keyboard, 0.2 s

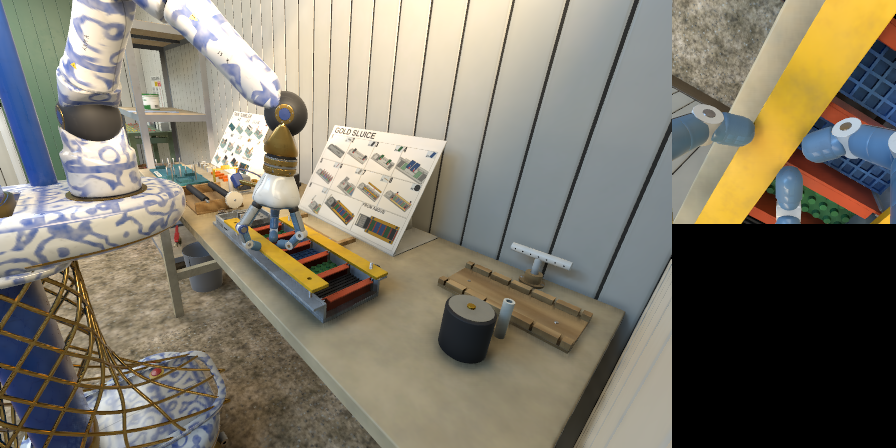R -118 277 544, -13 99 -6, 76 14 63, 30, tips 0 -29 134, 15 13 129, -15 13 129. Base. Camera 348, 2 38 93, 100 -4 0

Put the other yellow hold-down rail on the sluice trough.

> f3 x14
